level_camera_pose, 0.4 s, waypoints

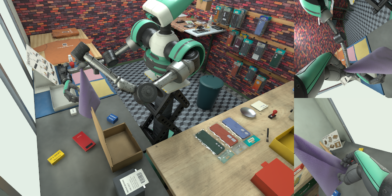R -400 655 815, 87 37 -31, -34 0 -94, 27, tips 15 26 125, 21 68 126, 4 68 125, -13 69 121, -27 71 109. L -353 462 817, -66 71 24, -40 -6 -91, 0, tips 13 -41 125, 21 -50 125, 4 -50 125, -12 -47 122, -28 -49 109. Base. Camera 869, 1 63 77, 100 -2 0
R400664454587537469466500406027t500500500i500500500m500500500r500500500l500500500 L412616454434571524460494409000t500500500i500500500m500500500r500500500l500500500 B500500500

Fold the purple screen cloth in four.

R402664452589537475473500404027r500501500l500501500 Lt505472488i499516493m500506497r500499500l500499500
